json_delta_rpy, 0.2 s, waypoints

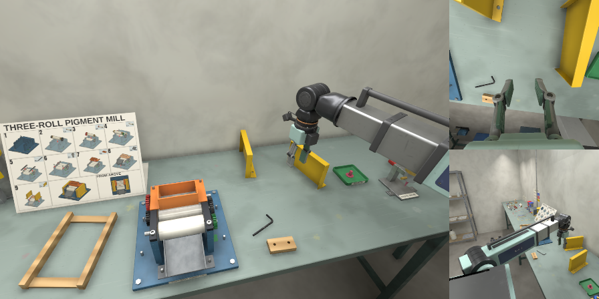R 285 -578 158, 1 0 -100, -98 -21 -1, 42. Base. Camera 666 -21 648, -19 -79 -58, -98 22 1

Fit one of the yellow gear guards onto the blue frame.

{"arm": {"position": {"x": -60.4, "y": -35.3, "z": 0.0}, "rotation": {"roll": -0.2, "pitch": 0.4, "yaw": 2.0}}, "base": {"forward": 0.1, "left": 0.0, "turn_left": 0.0}}
